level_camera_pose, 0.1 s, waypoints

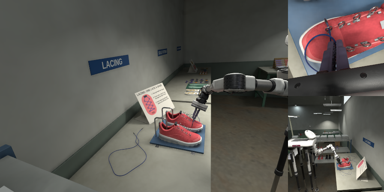R 338 537 999, -48 84 -24, -80 -31 51, 4. Base. Camera 639, -3 32 95, 100 9 0
R584634500452584476420469551004 B500500500

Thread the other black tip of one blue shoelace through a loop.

R585635501452584475420470551000 B500499500
